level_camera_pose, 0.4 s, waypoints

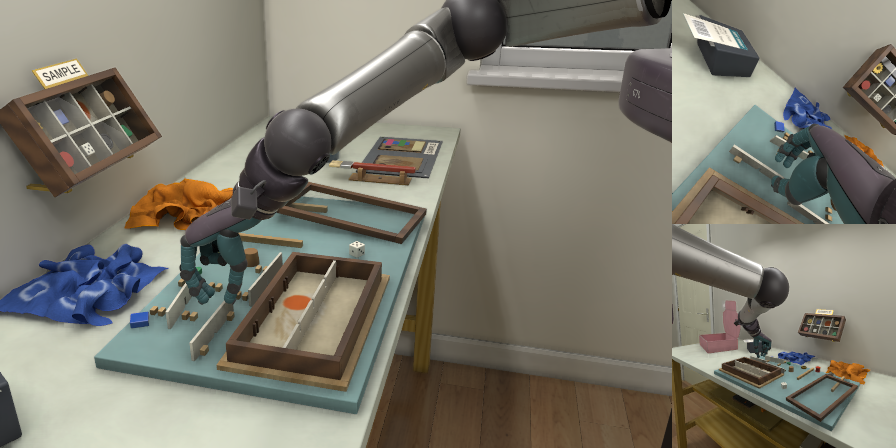R -158 418 710, 0 100 0, -97 0 26, 18, tips 15 30 125, 24 63 125, 6 63 125, -10 40 66, -21 39 59. Base. Camera 1309, 0 41 91, 100 1 0
R461604428500600500403500526018t500500500i500500500m500500500r500500500l500500500 B500500500

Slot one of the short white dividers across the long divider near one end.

R460612428500600500403500526018m499500500l501500499
